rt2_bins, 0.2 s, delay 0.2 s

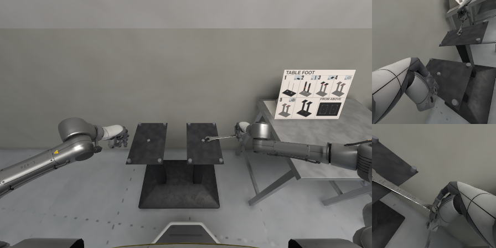R 651 -320 712, 4 1 -100, 100 5 4, 8, tips 17 34 122, 19 68 123, 7 48 68, -11 47 60. L 504 300 837, 0 0 -100, -82 57 0, 0, tips 22 -47 87, 19 -51 134, 6 -47 80, -11 -43 72. Base. Head 0 48. Camera 133 0 1403, 67 0 -74, 0 -100 0

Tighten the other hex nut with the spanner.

0 129 128 128 127 128 129 255 128 128 128 128 128 128 128 128 128 128 128 128 128 128 128 128 128 128 255 128 128 128 128 128 128 128 128 128 128 128 128 128 128 128 128 128
